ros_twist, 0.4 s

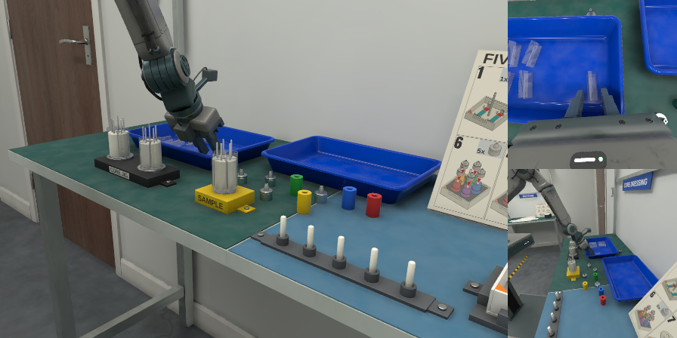R 655 148 34, 53 22 -82, 38 -93 -1, 33. Base. Camera 210 -678 304, 53 79 -31, 83 -56 2

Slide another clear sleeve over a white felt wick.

twist: {linear: {x: 0.000, y: 0.001, z: -0.035}, angular: {x: 0.00, y: 0.00, z: 0.00}}
gripper: {position: 0.026}
cmd_vel: {linear: {x: 0.000, y: 0.000}, angular: {z: 0.000}}
